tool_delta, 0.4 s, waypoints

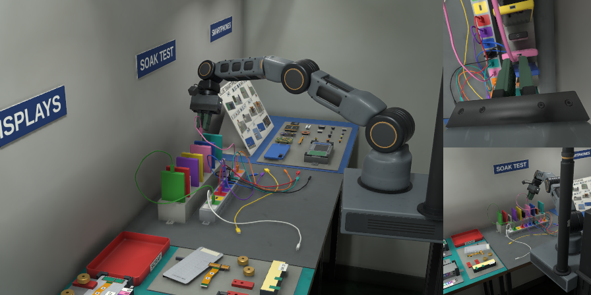R -63 585 1842, -15 87 -47, -96 0 29, 10. Base. Camera 802, 0 34 94, 100 0 0

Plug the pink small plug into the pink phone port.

R490502520500502501490 B500500500
